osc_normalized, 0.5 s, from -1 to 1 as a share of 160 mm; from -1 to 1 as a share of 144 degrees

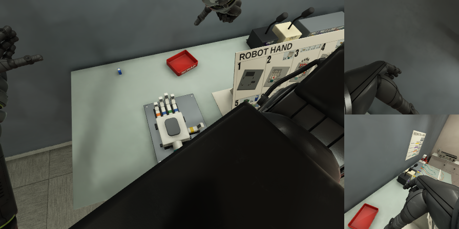R 403 -395 334, 45 -4 -89, -9 -100 0, 61, tips 13 -11 103, 13 89 104, 5 36 64, -9 33 58, -18 33 53. L 545 44 362, 25 -97 -3, -95 -24 -19, 81, tips 13 10 103, 18 -89 104, 3 -89 105, -11 -90 102, -24 -88 86. Base. Camera 104 -39 619, 37 -27 -89, -59 -81 0

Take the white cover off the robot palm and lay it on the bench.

[0.000, 0.000, 0.000, 0.000, 0.000, 0.000, -0.51, 0.000, 0.000, 0.000, 0.000, 0.000, 0.000, 0.000, 0.000, 0.000, 0.000, 0.006, 0.002, -0.003, 0.001, -0.002, 0.000, 0.000, 0.000, 0.000, 0.000, 0.000, -0.51, 0.000, 0.000, 0.000, -0.028, 0.000, 0.000, 0.012, 0.333, -0.245, 0.012, 0.360, -0.262, 0.041, 0.354, -0.152, 0.000, 0.000, 0.000]
